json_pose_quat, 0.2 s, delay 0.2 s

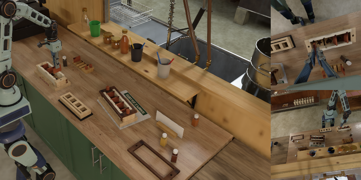R 404 115 1068, 0 0 -100, 0 100 0, 7. Base. Camera -349 -1344 2103, 57 55 -61, 72 -69 4
{"arm": {"position": [0.404, 0.115, 1.068], "rotation": [0.002, 0.002, 1.000, -0.001], "gripper": 0.007}, "base": [0.000, 0.000, 0.000]}

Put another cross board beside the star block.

{"arm": {"position": [0.397, 0.112, 1.051], "rotation": [-0.002, 0.002, 1.000, -0.003], "gripper": 0.000}}
